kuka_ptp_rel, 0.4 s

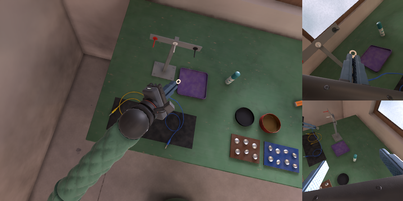R joints 78 37 -35 109 -97 85 -6, 770 -110 469, 48 65 -60, 87 -43 23, 110. L joints 22 56 -5 125 -113 49 -41, 749 345 221, 80 -53 -29, -56 -47 -68, 5. Torso joints 563. Camera 478 454 834, 32 -6 -95, 14 -98 11

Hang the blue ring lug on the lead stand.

L: PTP_REL {A1 4.56, A2 -0.56, A3 -3.97, A4 -3.50, A5 6.53, A6 -6.08, A7 -20.64}
L: GRIP(0.0)
